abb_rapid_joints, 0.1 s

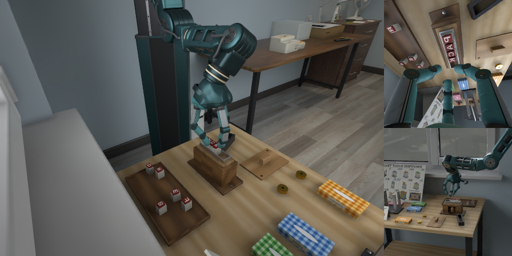R joints -40 25 70 -32 -108 -49, 470 244 139, 23 13 -96, 4 99 14, 31, tips 0 -24 153, 21 12 153, -21 12 152. Torso joints 781. Base. Camera 943 224 470, -85 -8 -53, -8 100 -2
MoveAbsJ [-40.0,25.5,69.7,-32.4,-107.5,-48.7], vmax, fine, tool0;
g_MoveTo 31.5;
Set_thumb [0.0,-23.9,152.9];
Set_index [21.1,12.2,152.8];
Set_middle [-20.6,11.9,152.4];
Set_torso [781.4];
Set_base [0.0,0.0,0.0];

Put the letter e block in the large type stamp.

MoveAbsJ [-35.3,20.7,77.2,-23.0,-106.3,-30.4], vmax, fine, tool0;
g_MoveTo 31.1;
Set_thumb [0.0,-23.7,152.9];
Set_index [20.8,12.4,152.8];
Set_middle [-20.6,12.3,152.3];
Set_base [-0.2,0.0,0.0];
